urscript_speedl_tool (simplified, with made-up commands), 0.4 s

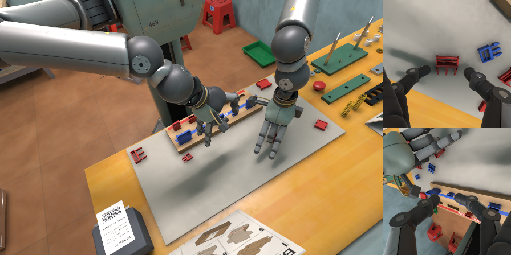R 51 476 383, 51 81 27, -72 58 -39, 21, tips 0 -20 145, 23 103 129, 0 19 146, -23 103 129. L 201 592 394, 2 100 0, 50 -1 86, 52, tips 0 36 145, 23 -100 131, 0 -34 146, -23 -99 132. Base. Camera 646, -10 80 59, 99 12 0

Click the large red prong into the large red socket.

right: speedl(in_tool([0.000, -0.001, -0.003, 0.00, 0.00, 0.00]), a=5)
right: rq_move(224)
right: set_thumb([0.000, 0.001, 0.000])
right: set_index([0.000, 0.000, 0.001])
right: set_middle([0.000, -0.002, 0.001])
right: set_ring([0.000, -0.003, 0.000])
left: speedl(in_tool([0.004, 0.001, 0.054, -0.01, 0.02, -0.01]), a=5)
left: rq_move(150)
left: set_thumb([0.000, 0.000, 0.000])
left: set_index([0.000, 0.000, 0.000])
left: set_middle([0.000, 0.000, 0.000])
left: set_ring([0.000, 0.003, 0.003])
set_base([0.000, 0.000, 0.000])
